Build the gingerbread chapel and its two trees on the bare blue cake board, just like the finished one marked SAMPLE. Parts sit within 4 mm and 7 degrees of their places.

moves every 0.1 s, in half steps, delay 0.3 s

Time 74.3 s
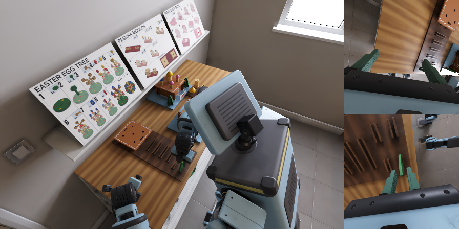C548 R512733369499600499586500449026e544673441 L456710325494592540544467584110e490684237

hold
hold
R500496500501498501497
R500474500
R501446501
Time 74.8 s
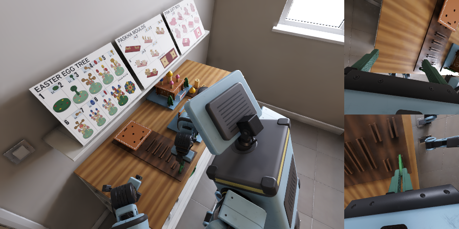C548 R512733369500600498586499449006e544674441 L456710325494592540544467584110e490684237

R505420510500494500505
R510408522499484499500
R519422544499468499500e533464535
R527446562500454500500
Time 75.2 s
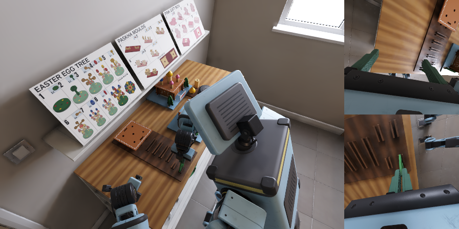C548 R512725370499600499587500450005e545671441 L456710325494592540544467584110e490684237

R532468572500448500500
R534488576501446499500
R534494576501446499500
R534496576501444499500
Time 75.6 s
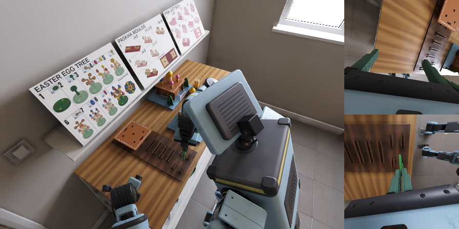C548 R517710380499600498597500475005e552664448 L456710325494592540544467584110e490684237

R534496576501444499500
R534494576500444500500e559514551
R534494576500444500500e568500548
R532494575501446499500e567498542
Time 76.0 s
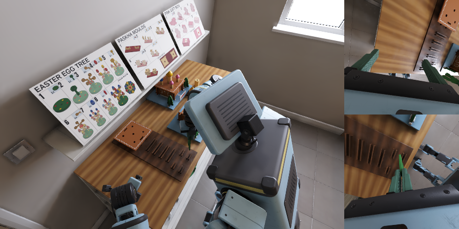C548 R524709399500600498598500521005e565669464 L456710325494592540544466584110e490684237

R534494576501444499500e567506539
R532496575500444500500e570508536
R531498573500448500500e574500532
R530502568500450500500e568506526
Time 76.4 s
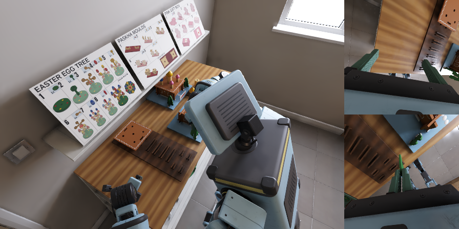C548 R531708414501600499584500554005e576670472 L456710325494592540544466583110e490684237

R524508551500460500500
R515514535501474499500
R507510517
R502504504500496500500
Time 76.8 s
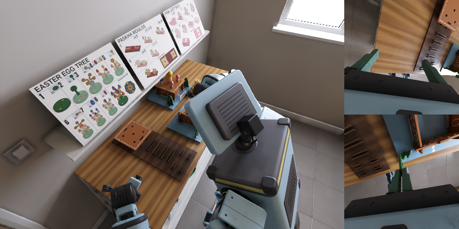C548 R537707429501600498557501582005e592671479 L456710325494592540544466584110e490684237

hold
hold
R497514497501502501500
R498530496
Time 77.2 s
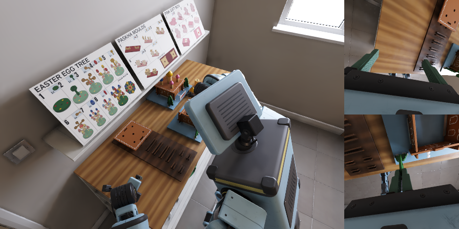C548 R539709432502600499550500587005e596674481 L456710325494592540544467584110e490684237

R500540497
R500540500
R500536500
R500530500
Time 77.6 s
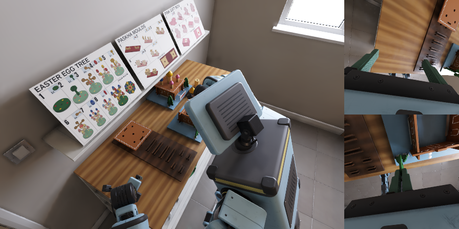C548 R538715431501600500551500586005e595676481 L456710325494592540544467584110e490684237

R500524500
R500524500
R500528500
R500530500
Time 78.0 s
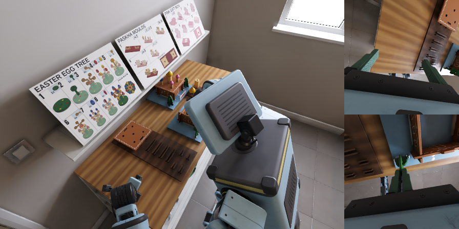C548 R538721431501600500551500586005e596679482 L456710325494592540544467584110e490684237

R500532500e506508503
R500532500
R500526500
R500520500
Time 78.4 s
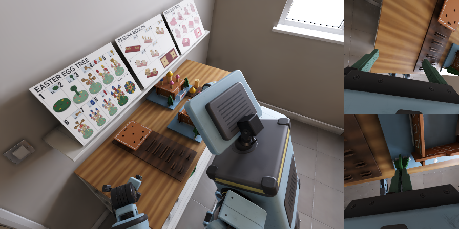C548 R539727431501600499551500586005e596682482 L456710325494592540544467584110e490684237

hold
R500504500
hold
hold
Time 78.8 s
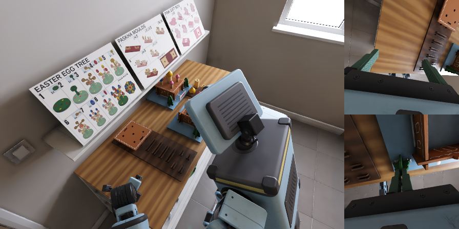C548 R538732431501600499551500586005e597684482 L456710325494592540544467584110e490683237

Re499492499
Re503478500
Re504464498
Re504460498
R500504500e507458495
Re505454494
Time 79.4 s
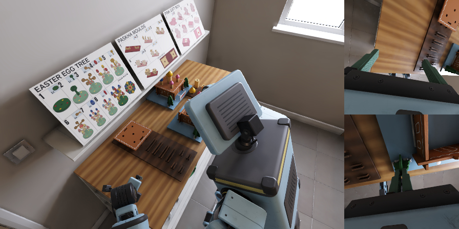C548 R538732431501600499551500586005e597682482 L456710325494592540544467584110e490684237

hold
hold
hold
R500500500
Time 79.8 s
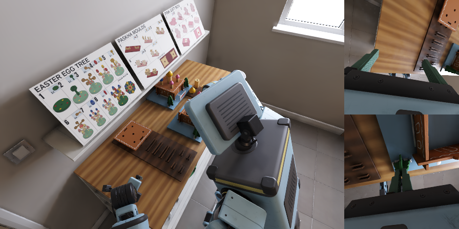C548 R538732432501600500551500586005e598673481 L456710325494592540544467584110e490685237

hold
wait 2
R500500500500500500528 L500500500500500500460
L500500500500500500460
L500500500500500500460
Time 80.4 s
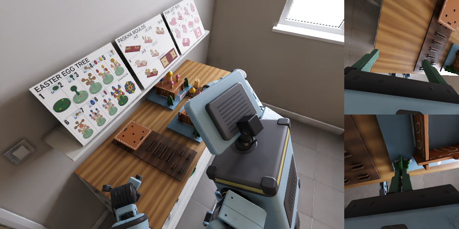C548 R538732431501600500551500586005e598672481 L456710325494592540544467584110e490684237

L500500500500500500460
L500500500500500500460
L500500500500500500467
hold
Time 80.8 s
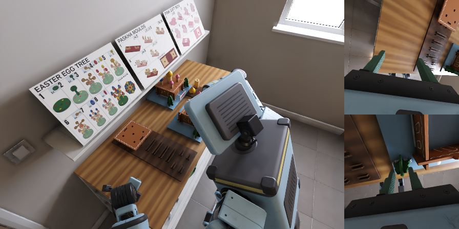C548 R538732431501600500551500586033e598672481 L456710325494592540544467584073e490684237

hold
hold
R496484502499500501500 L494506516503500500500
R489462503499500504500 L485514538506498500500
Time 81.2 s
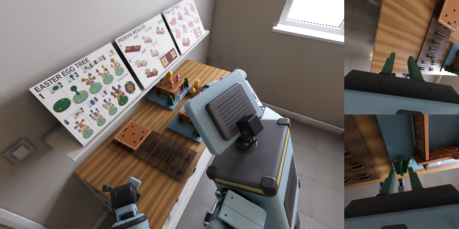C548 R538732431501600500551500586033e598672481 L456710325494592540544467584033e490684237

R465460509498502509500 L472522561507498501500
R437474513494504513500 L464528578510498501500
R412496520491504519500e483504498 L461532588513498501500
R399514525491506525500 L459534590514496502500
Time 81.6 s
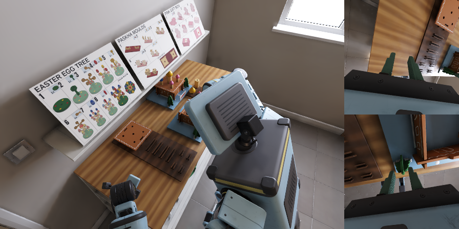C548 R536727432498600499551502586033e599670481 L453711330494591542543464583033e488685239

R395520527490506526500 L461532588514496502500
R392520527489506527500 L461532591514498502500e468512563
R391522525489506527500 L461532591514498502500
R392522527489506527500 L459530590513496504500
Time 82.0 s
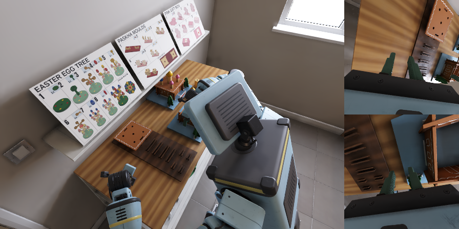C548 R517727436484598493553515584033e594671480 L445718349492586550542457580033e480688251

R392522527490506529500e466528490 L459532590513496504500
R392520527490506529500 L459532590514496502500
R391520528490506529500 L459532590514496502500
R391520525489506527500 L459532590514496502500e488520576
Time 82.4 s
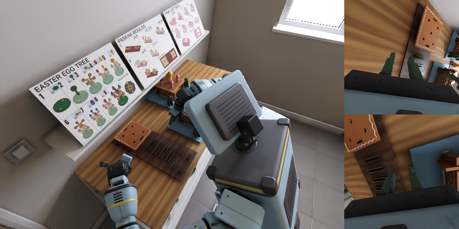C548 R494731442465593485552532579033e587678479 L436725368490581558541451577033e473691265

R391520525489506527500 L459534590513498501500
R392518527491508527500 L459534587513498501500
R394520528491508527500 L462538584513496504500
R398520526490506526500 L463534580513496504500
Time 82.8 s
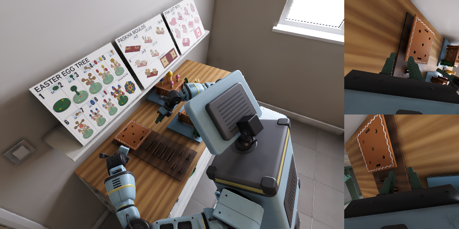C548 R471736447447583480547548574033e577685475 L428733388489575565540443572033e469696282

R422524521493504520500 L471532562510496501500
R450528514495504514500 L481528542507498501500
R476518505 L490516520
R492508500 L496504507
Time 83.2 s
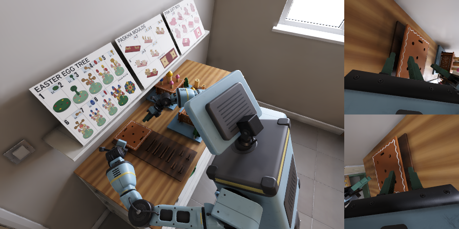C548 R449740452433570477541562567033e565695467 L420740405487569571539438568033e470702300

hold
hold
R495508490 L502510507501500501500
R489516482 L505518515
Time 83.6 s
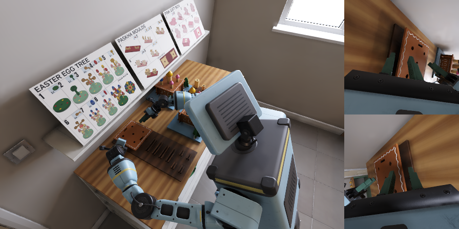C548 R444743454429567477539564566033e560700462 L418743409486567573539436567033e471705308

R486518479 L508518518501500501500
R488514484 L508514515
R491512483 L509510514
R492510485 L508508512
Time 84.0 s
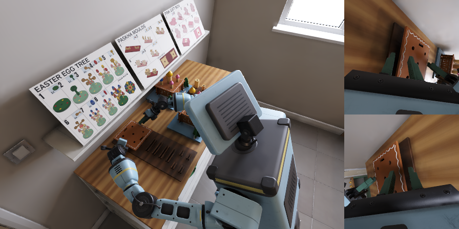C548 R443746451429567477539564566033e559701461 L419746412486567573539436566033e472706309

L505504507
hold
R500500500 L500500500
hold
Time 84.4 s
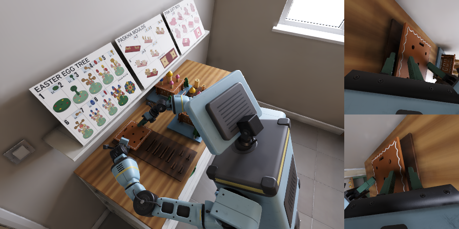C548 R441748448429567477539564566033e557702459 L420748414485566573540436566033e472707311

R500500500500500500495 L500500500500500500495
hold
R500502500500500500495 L500500500500500500495
R500502500
R500504500500500500495 L500504500500500500495
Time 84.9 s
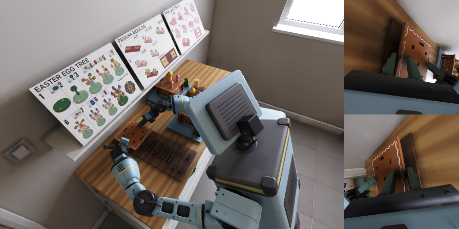C548 R441748448429567477539564566029e557702458 L421748414485566573540436566028e473708311

hold
R498502496501498499495 L500500503
R500480497 L503478503499500501495e494480497
R503454494501498499495 L506450503
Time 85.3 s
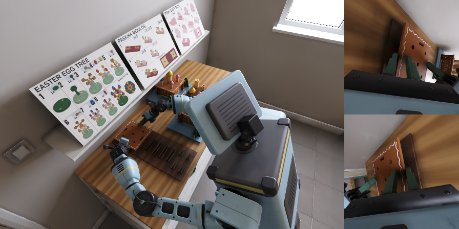C548 R441747448428566477539565565023e557702459 L420747414485566574539435566023e472708311

R515430492 L517428499
R533426487 L535424494499502501505
R551434482e552450547 L555432490
R568448478 L572446486
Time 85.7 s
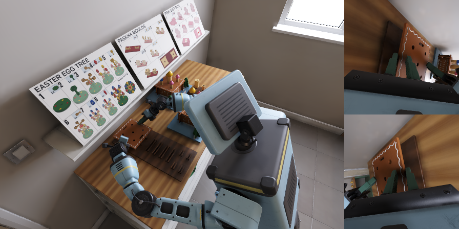C548 R441741448429566476539565565022e558700460 L421741414485566574539435566022e471704309

R581464476 L584464484e492472452
R588474474 L590472484
R589482473 L594482482
R591486471 L594486482
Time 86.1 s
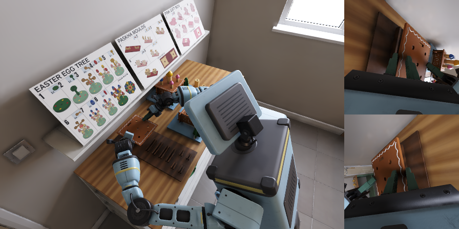C548 R453729445429566477539565565022e568691469 L433728411485566574539436566021e469698301

R591486471 L594486482
R591488471500498500500 L594484482e500488476
R591488471 L594484482e500488482
R591488471 L595486481500504500505e501490490
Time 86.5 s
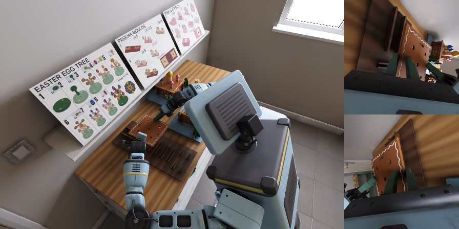C548 R473725441429566477539565565022e584686478 L452725407485566573539436566021e469695291

R588488471 L594488482e500492494
R584488473501498499500e564488509 L590488484
R567488477 L573488488
R547492481 L552492493
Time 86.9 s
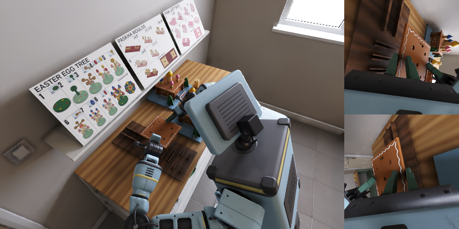C548 R492722436428566477539565565022e600685483 L471722402485566574539436566021e469693286

R522498488 L528496499
R505498491 L513498504
hold
hold
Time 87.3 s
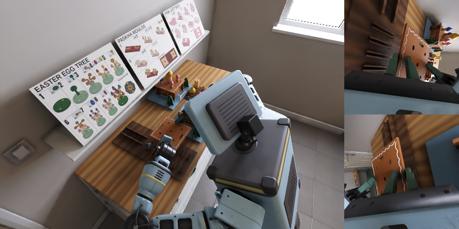C548 R506720433428566477540565565022e612684485 L484720399485566574539436566021e469693286

hold
B500498500
B499494500
B499489500
B499484500
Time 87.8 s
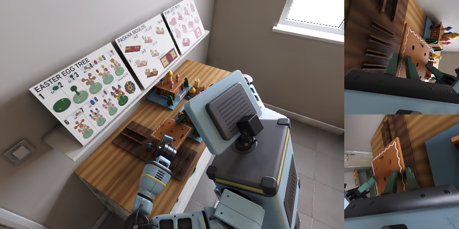C548 R506720433429566477540565565022e613684485 L485720399485566574539436566021e469693286

B498480500
B498476500
B498473500
B497471500
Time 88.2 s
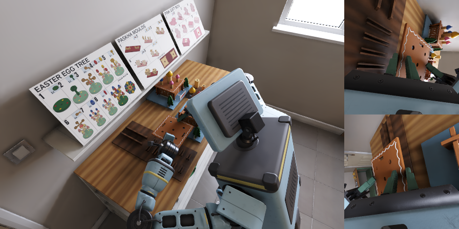C548 R509720438429566477540565565022e615684488 L488720403485566574539435566021e471693289

B497468500
B497466500
B497464500
B496463500
